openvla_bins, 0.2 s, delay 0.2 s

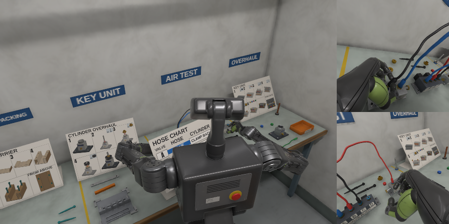R 403 115 1512, -58 34 74, 45 -62 64, 12, tips 17 28 106, 17 66 108, 6 44 74, -10 40 66, -22 39 59. L 48 210 1528, 80 21 56, 41 49 -77, 2, tips 17 -35 106, 19 -57 107, 7 -45 62, -10 -43 56, -22 -42 51. Base. Camera 1055, -5 -85 -52

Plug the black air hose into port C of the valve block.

128 128 128 128 128 128 32 128 128 128 128 128 128 128 128 128 128 128 128 128 128 128 125 130 127 128 128 128 0 128 128 128 128 128 128 128 128 128 128 128 128 128 128 128 128 128 128
